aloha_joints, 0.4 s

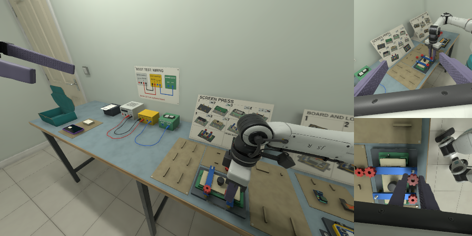R joints 87 57 -84 125 -89 94 -161, 365 -221 87, 0 0 -100, -76 65 0, 26. L joints 94 58 -46 78 -43 91 -37, 463 217 471, 12 -92 -38, -99 -14 3, 128. Torso joints 359. Base. Camera 160 -12 503, 87 -12 -48, -13 -99 0
[1.634, 1.005, -0.799, 1.359, -0.743, 1.592, -0.644, 1.00, 1.524, 0.996, -1.462, 2.186, -1.552, 1.645, -2.812, 0.20, 0.359, 0.000, 0.000, 0.000]

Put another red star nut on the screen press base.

[1.633, 1.006, -0.799, 1.361, -0.742, 1.591, -0.646, 1.00, 1.513, 1.027, -1.464, 2.205, -1.562, 1.637, -2.821, 0.17, 0.360, 0.000, 0.000, 0.000]
